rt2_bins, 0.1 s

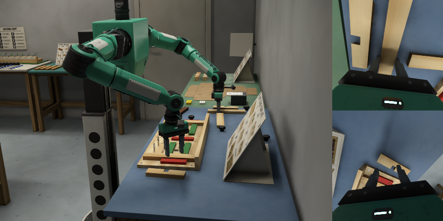R 390 -519 115, 1 -1 -100, -80 -61 0, 52. L 526 391 20, 0 -1 -100, 0 -100 1, 42. Base. Camera 616 -1826 681, -18 94 -29, 98 18 -3

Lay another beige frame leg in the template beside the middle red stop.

0 128 128 128 128 128 128 134 128 128 128 128 128 127 191 128 128 128
